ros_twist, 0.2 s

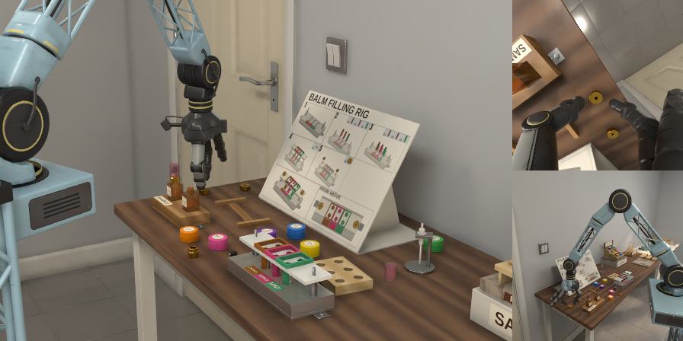R 676 63 850, 4 2 -100, 86 50 5, 40, tips 0 -33 176, 30 120 162, 0 30 178, -30 123 159. Base. Camera -732 -1222 1452, 75 59 -30, 62 -79 0

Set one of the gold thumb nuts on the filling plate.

twist: {linear: {x: -0.007, y: -0.010, z: -0.036}, angular: {x: 0.02, y: -0.01, z: 0.00}}
gripper: {position: 0.040}
thumb: {thumb_x: 0.000, thumb_y: 0.000, thumb_z: 0.000}
index: {index_x: 0.000, index_y: -0.005, index_z: 0.005}
middle: {middle_x: 0.000, middle_y: 0.000, middle_z: 0.000}
ring: {ring_x: 0.000, ring_y: 0.000, ring_z: 0.000}
cmd_vel: {linear: {x: 0.000, y: 0.000}, angular: {z: 0.00}}
